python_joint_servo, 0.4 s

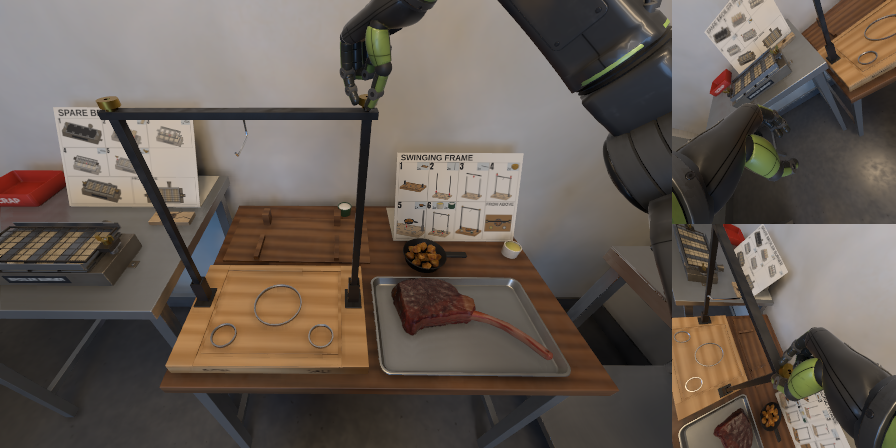R joints 109 18 -65 67 87 -89 12, 552 -37 1302, 1 -1 -100, 77 64 0, 8, tips 18 30 123, 16 62 124, 7 44 70, -10 42 61, -21 41 56. L joints 90 138 -89 114 104 -57 -23, 179 580 1024, -1 -2 -100, -100 -9 2, 42, tips 15 -18 124, 24 -75 125, 7 -76 125, -10 -40 66, -22 -39 60. Torso joints 458. Base. Head 0 41. Camera 105 5 1436, 76 0 -65, 0 -100 0
right.servo_j([1.907, 0.320, -1.129, 1.172, 1.516, -1.559, 0.212])
right.gripper.move(0.008)
right.move_thumb(0.018, 0.030, 0.123)
right.move_index(0.016, 0.062, 0.124)
right.move_middle(0.007, 0.044, 0.070)
right.move_ring(-0.010, 0.042, 0.061)
right.move_little(-0.021, 0.041, 0.056)
left.servo_j([1.569, 2.408, -1.549, 1.986, 1.820, -1.000, -0.396])
left.gripper.move(0.042)
left.move_thumb(0.015, -0.018, 0.124)
left.move_index(0.024, -0.075, 0.125)
left.move_middle(0.007, -0.076, 0.125)
left.move_ring(-0.010, -0.040, 0.066)
left.move_little(-0.022, -0.039, 0.060)
torso.move(0.458)
base.move(0.000, 0.000, 0.000)
head.move(-0.001, 0.708)

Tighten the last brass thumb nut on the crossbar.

right.servo_j([1.909, 0.319, -1.130, 1.167, 1.512, -1.561, 0.211])
right.gripper.move(0.014)
right.move_thumb(-0.002, 0.027, 0.124)
right.move_index(0.031, 0.064, 0.125)
right.move_middle(0.006, 0.044, 0.069)
right.move_little(-0.022, 0.041, 0.056)
left.servo_j([1.570, 2.406, -1.552, 1.980, 1.822, -1.001, -0.400])
left.move_middle(0.006, -0.076, 0.125)
left.move_little(-0.021, -0.039, 0.059)
